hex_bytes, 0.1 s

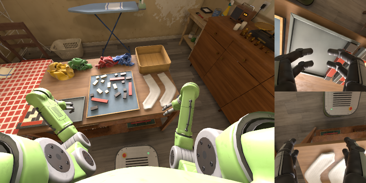R 260 674 277, 0 100 0, -100 0 -8, 126, tips 18 -74 147, 18 74 147, -18 74 147, -18 -74 147. L -504 696 279, -6 99 8, -87 -1 -50, 34, tips 18 25 130, 18 -25 131, -18 -25 131, -18 25 131. Base. Camera 745, 0 84 55, 100 0 0

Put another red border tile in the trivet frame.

8008008008008008000008008008008008008008008008008008008008227048007F181B726BA3800800800800800800800800800800800800800800800
